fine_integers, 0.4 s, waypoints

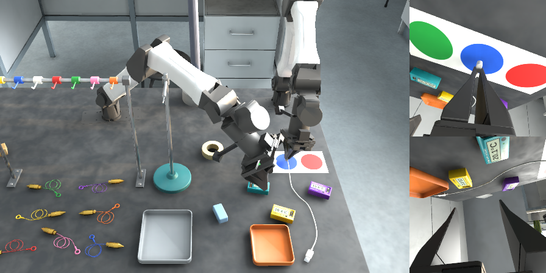R 484 128 91, 35 64 -68, -89 46 -3, 62. L 348 236 27, 35 -14 -92, 5 99 -13, 7. Camera 1161 -135 897, -72 11 -68, 13 99 1
48354,12815,9115,-12475,20266,5080,6242,34793,23616,2701,304,27699,-1996,675

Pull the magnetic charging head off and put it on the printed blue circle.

48368,12816,9111,-12474,20265,5080,6242,34754,23633,1740,262,27742,-2084,0
